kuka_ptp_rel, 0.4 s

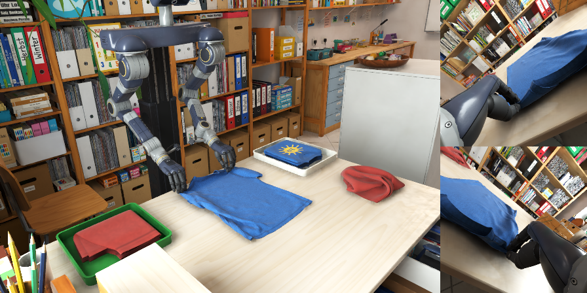R joints 2 -42 -1 103 17 1 -18, 342 -195 29, 41 -1 -91, 91 -2 41, 0, tips 16 35 124, 21 48 125, 6 46 125, -12 47 122, -28 49 109. L joints 9 -37 -31 97 -95 -22 86, 345 56 29, 40 -1 -92, -92 3 -40, 0, tips 15 -37 124, 22 -50 126, 5 -49 125, -12 -47 122, -27 -48 109. Torso joints 631. Base. Camera 1369 -881 717, -69 61 -38, 67 74 -5

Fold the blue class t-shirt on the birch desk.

R: PTP_REL {A1 0.10, A2 0.46, A3 0.23, A4 1.12, A5 0.03, A6 -2.03, A7 0.00}
R: GRIP(0.3)
L: PTP_REL {A1 2.48, A2 -0.28, A3 -0.62, A4 1.17, A5 4.53, A6 1.93, A7 -5.99}
